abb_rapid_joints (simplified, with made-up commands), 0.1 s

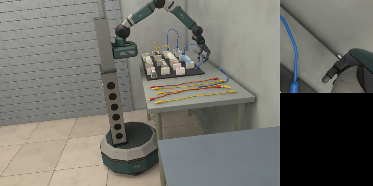R joints 16 51 86 26 -4, 635 -148 885, -33 5 -94, 92 -20 -34, 15, tips 15 25 124, 15 68 126, 6 43 74. Torso joints 686. Base. Camera -169 -1700 1371, 16 91 -39, 97 -22 -10
MoveAbsJ [15.6,51.3,85.7,25.8,-3.6], v10, fine, tool0;
g_MoveTo 15.2;
Set_thumb [14.9,25.3,124.2];
Set_index [15.4,67.6,125.7];
Set_middle [6.3,43.3,74.5];
Set_torso [686.1];
Set_base [0.0,0.0,0.0];

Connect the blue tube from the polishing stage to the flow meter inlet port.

MoveAbsJ [15.6,50.7,89.5,22.0,9.6], v200, fine, tool0;
g_MoveTo 15.4;
Set_thumb [15.0,25.1,124.2];
Set_index [15.3,67.8,125.7];
Set_middle [6.2,43.3,73.9];
